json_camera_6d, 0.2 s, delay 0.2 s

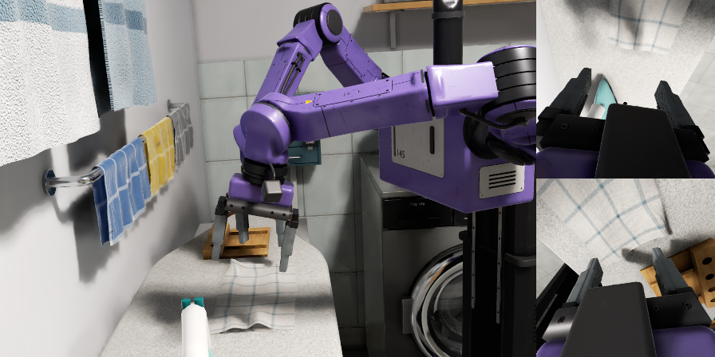R -10 120 1256, 6 97 23, -92 -3 38, 74. L -27 120 957, -16 96 24, 99 17 -1, 94. Base. Camera 612, -7 -97 -23
{"right": {"position": [-0.010, 0.120, 1.256], "rotation": [-0.376, 0.236, -0.896, -0.925, -0.034, 0.379], "gripper": 0.074}, "left": {"position": [-0.027, 0.120, 0.957], "rotation": [0.051, -0.235, 0.971, 0.986, 0.168, -0.012], "gripper": 0.094}, "base": [0.000, 0.000, 0.000]}

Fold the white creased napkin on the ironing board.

{"right": {"position": [-0.015, 0.114, 1.252], "rotation": [-0.631, 0.221, -0.744, -0.773, -0.101, 0.626], "gripper": 0.074}, "left": {"position": [-0.028, 0.100, 0.943], "rotation": [0.052, -0.233, 0.971, 0.979, 0.206, -0.003], "gripper": 0.094}, "base": [0.000, 0.000, 0.000]}
